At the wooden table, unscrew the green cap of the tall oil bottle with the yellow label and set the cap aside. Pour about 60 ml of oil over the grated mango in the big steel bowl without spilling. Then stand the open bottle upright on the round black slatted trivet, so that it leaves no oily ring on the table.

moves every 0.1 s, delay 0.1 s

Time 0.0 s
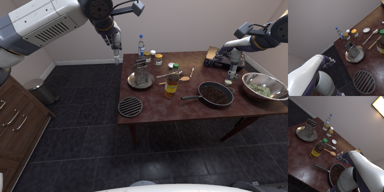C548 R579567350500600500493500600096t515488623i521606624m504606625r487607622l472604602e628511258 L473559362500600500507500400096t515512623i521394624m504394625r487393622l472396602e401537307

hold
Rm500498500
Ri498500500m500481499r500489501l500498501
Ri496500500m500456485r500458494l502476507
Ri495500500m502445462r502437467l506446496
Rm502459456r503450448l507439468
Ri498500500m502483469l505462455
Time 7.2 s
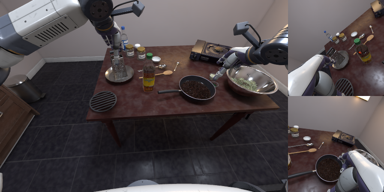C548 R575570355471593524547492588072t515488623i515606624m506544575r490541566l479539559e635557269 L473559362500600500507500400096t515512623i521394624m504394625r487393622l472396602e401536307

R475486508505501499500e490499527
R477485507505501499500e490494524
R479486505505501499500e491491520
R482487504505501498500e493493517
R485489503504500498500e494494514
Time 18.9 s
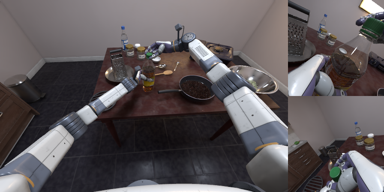C548 R507584406421550464458500591036t517513624i516582625m506544567r490541561l478540555e576569323 L509624406582545536540500408069t516496625i521413626m504411625r488410621l473412610e429601301

Rt499501500i500497500m500500505r500500502l500500502
R500500500500504498500i500497500m500499504r500500502
R501499500501512495500r500500502
R502499499502520494500r500500502l501500502
R502498497502524493500m500500501
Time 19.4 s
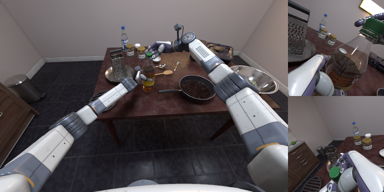C548 R507584406420554472468501595034t515513624i515581625m506543574r490541565l478540558e585570319 L509624406582545536540500408069t516496625i521413626m504411625r488410621l473412610e429601301

R501499497502524493500
R500498497501524493500
R499499497500524493500l500499501e515485495
R499498497499526493500
R499498498498529492500
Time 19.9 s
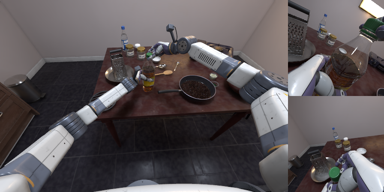C548 R507585406423564507509501600034t515513624i515580625m506543574r490541566l479539560e596563316 L509624406582545536540500408069t515496625i521413626m504411625r488410621l473412609e428601301

R500496498497533490500
R499496499496537489500
R498496499494541489500
R497497499492544490500 Lm501515498r500509500l499501500
R497497498490545490500e433479521
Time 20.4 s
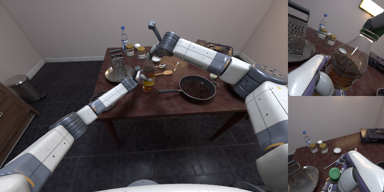C548 R508583406450576541565501576034t515513624i515580625m506543574r490541566l479539560e581558323 L509624406582545536540500408069t515496625i521413626m504411625r488410621l472412609e428601301

R497497498488544491500
R496496499487543493500e421478510
R496498498489535496500
R498499498494520497500
R501501498497507499500
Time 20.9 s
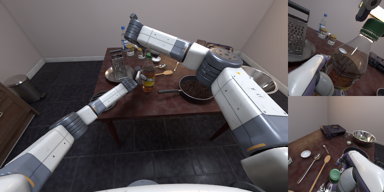C548 R508583406490588547598500519034t515513624i515580625m506543574r490541566l479539560e551551327 L509625406582545536540500408069t515496625i521413626m504411625r487410621l472412610e429601301

hold
hold
hold
hold
R499500500
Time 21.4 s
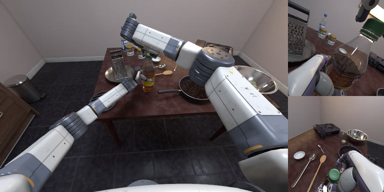C548 R508583406492588546599500517034t515513624i515580625m506543574r490541566l479539560e550551327 L509624406582545536540500408069t515496625i521413626m504411625r487410621l472412610e429601301

R499500500
hold
hold
hold
Rt500511500i500489500
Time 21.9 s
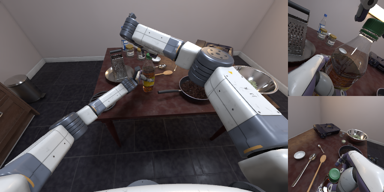C548 R508583406492588546599500517034t515513624i515580625m506543574r490541566l479539560e549551327 L509624406582545536540500408069t515496625i521413626m504411625r487410621l472412610e429601301

Rt500512500i500488500
Rt500511500i500488500
Rt500509500i500496500
Rt499500500
Rt500507498i501491498m500500498r500500498l500501498
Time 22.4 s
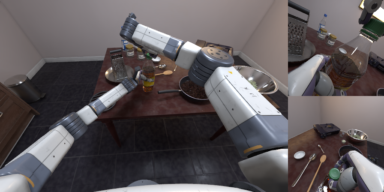C548 R508583406492588546599500517019t515523625i515571626m506543574r490541566l479539560e549551327 L509624406582545536540500408069t515496625i521413626m504411625r487410621l472412610e429601301

Rt501513496i502483495m500500497r500500497l501500497
Rt501517496i502483495m500500497l501501497
R501500500500490500500t501518496i502482495m500500497r500500497l501501497
R503500501500470500500m500500497r500500497
R506500502500452500500m500500497l500500498e571504496
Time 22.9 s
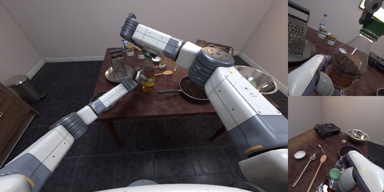C548 R508583406488589545597500526018t515523624i515568625m506543570r490541562l479540556e557551327 L509624406582545536540500408069t515496625i521413626m504411625r487410621l472412610e429601301

R507500502500443501500m500500497r500500497l500500498e576504490 Lt498446485i501518499m501514499l501501500
R505500502500442501500
R502500503500446500500t500519495m500500497r500501497l500501498
R501501504500449500500e533505489
R501500504500453501500m500500497l500501498e519503493
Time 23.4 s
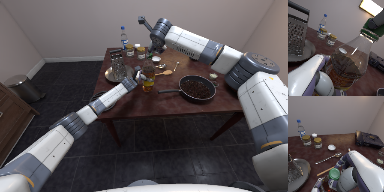C548 R508582406457589517537500593018t516523624i515568625m506543566r490541558l479541553e584554322 L509624406582546536540500408069t515496625i521413626m505411625r488410621l473412609e428601302

R502500504500457501500m500501498r499501498e505505498
R501500504500460501500
R500500504500463501500
R499500504500467501500
R499500503500469501500
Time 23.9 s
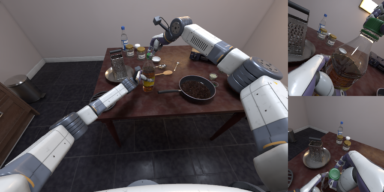C548 R508582406456588484468501595018t516523624i515568625m506544563r490542556l478541551e579557323 L509624406582546536540500408069t515495625i521413626m505411625r488410621l473412609e429601301

R499500502500471500500t500517496i502484496m500501499r500501500
R499500501501479500500t500508499i501493499
Rt500499500i500501500m500499500r500499500
Rt500497500i500502500m500499501r500499500
R502500500500500500500t500496500i500504500
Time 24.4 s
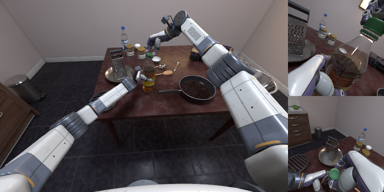C548 R508582407463588471438500579020t516522625i515570625m506544563r490542556l478541551e567554326 L509625406582546536540499408069t515495625i521413626m505411625r488410621l473412609e429601301

Rt499494500i500507500m500500504r500499502l500499502
Rt499496500m500500506r500499506l500499503
Rm500500506 Lt499447486r500509501l500502501
R500500500m500500506l501499505
R501500500500508500500m500500505r500500502
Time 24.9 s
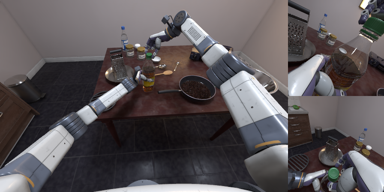C548 R508582407463588471438500579029t515516624i515577625m506544570r490540562l478540554e566554326 L509625406582545536540499408069t515495625i521413626m505411625r488410622l472412609e429601301

R502500499500519499500r500500502l501499504
R503501498500527500500r500500502l500500502e544506491 Lr500508500
R501500497500529500500r500500502l500500502
R500500497500531500500r500500502
R499500496500536500500
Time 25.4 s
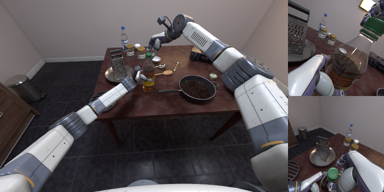C548 R508582407456589486471501596030t515516624i515577625m506544574r490540565l478539559e583555322 L508624406582546536540499408069t515495625i521413626m505411626r487410622l472411609e428601302

R500500496500538501500e512494496
R499500496500542501500
R499500497500545501500
R497499497500548500500
R496499497500553500500e455490514
